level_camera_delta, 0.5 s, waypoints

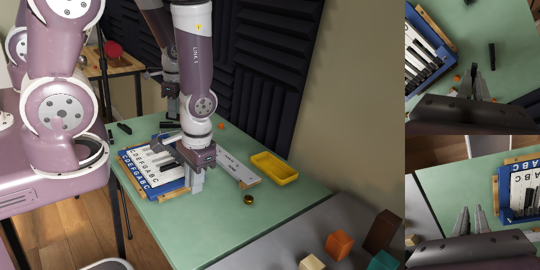R 0 455 540, -1 100 1, -55 -2 84, 16. L -80 448 909, 0 100 1, 27 -1 96, 11. Base. Camera 541, 2 50 86, 100 -5 0

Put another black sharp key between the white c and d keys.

R513508474498500500500 L444507385499411501496 B499500500
